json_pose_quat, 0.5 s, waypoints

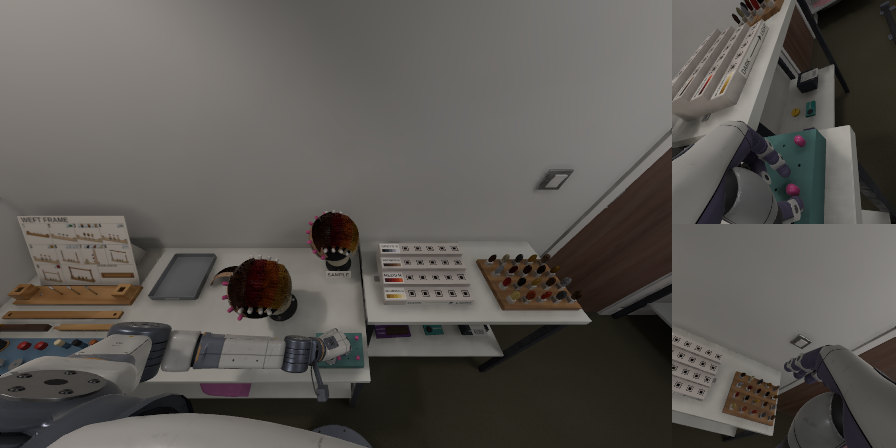R 456 -427 774, 0 0 -100, 100 0 0, 96, tips 15 -12 123, 21 106 124, 4 106 125, -13 107 122, -28 104 102. L 345 58 55, 3 -6 -100, -69 72 -6, 12, tips 15 -28 124, 15 -66 126, 6 -44 72, -10 -40 64, -22 -40 58. Base. Head 13 44. Camera 130 19 855, 70 17 -70, 23 -97 0
{"right": {"position": [0.456, -0.427, 0.774], "rotation": [0.000, -0.707, -0.707, 0.000], "gripper": 0.096, "thumb": [0.015, -0.012, 0.123], "index": [0.021, 0.106, 0.124], "middle": [0.004, 0.106, 0.125], "ring": [-0.013, 0.107, 0.122], "little": [-0.028, 0.104, 0.102]}, "left": {"position": [0.345, 0.058, 0.055], "rotation": [0.003, -0.372, 0.928, -0.033], "gripper": 0.012, "thumb": [0.015, -0.028, 0.124], "index": [0.015, -0.066, 0.126], "middle": [0.006, -0.044, 0.072], "ring": [-0.010, -0.040, 0.064], "little": [-0.022, -0.040, 0.058]}, "base": [0.000, 0.000, 0.000], "head": [0.233, 0.769]}

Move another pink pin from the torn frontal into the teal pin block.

{"left": {"position": [0.322, 0.092, 0.096], "rotation": [0.003, -0.371, 0.924, -0.098], "index": [0.015, -0.065, 0.126], "middle": [0.007, -0.043, 0.074], "ring": [-0.010, -0.040, 0.066], "little": [-0.021, -0.040, 0.059]}}
